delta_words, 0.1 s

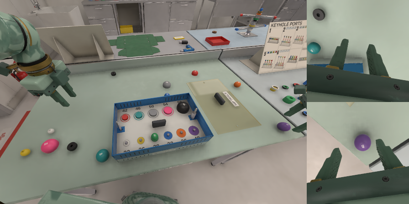R 559 383 224, 0 100 0, 32 0 95, 66. L -307 294 265, 0 100 1, 7 -1 100, 36. Base. Camera 456, 0 76 65, 100 0 0

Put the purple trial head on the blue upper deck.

R right 15 down 9 near 3 tipaway 0 L right 0 B500500500
